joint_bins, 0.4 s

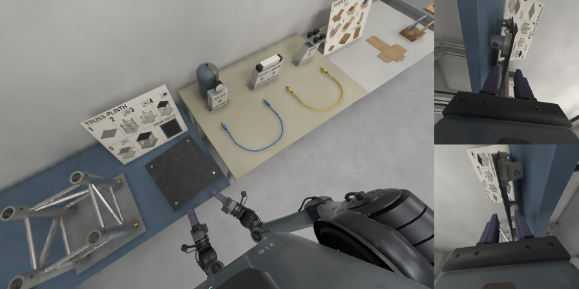R joints -8 21 -83 72 67 23 -56, 265 -40 792, 91 42 0, 0 0 -100, 34. L joints -32 9 -45 76 53 41 -70, 241 103 792, 100 -8 -1, 1 0 100, 34. Torso joints 505. Base. Camera 209 -28 1612, 32 -18 -93, -49 -87 0

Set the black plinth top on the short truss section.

133 126 129 126 124 127 127 92 133 127 129 126 126 126 128 92 128 128 128 128
